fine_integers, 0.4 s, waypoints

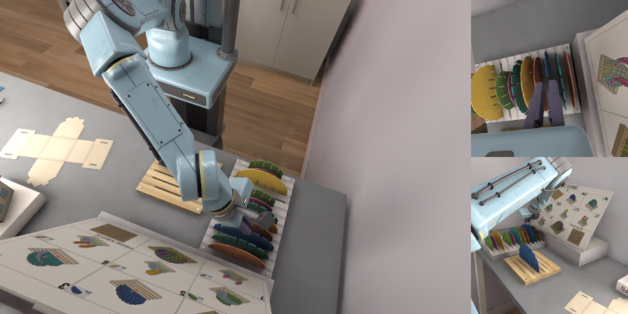R 588 469 915, 0 59 -81, 100 0 0, 8. Camera 779 448 1447, -56 -10 -82, -33 94 11
58826,46869,91548,-18591,-18633,-6069,800

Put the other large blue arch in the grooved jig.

58224,46807,88829,-18590,-18632,-6074,900
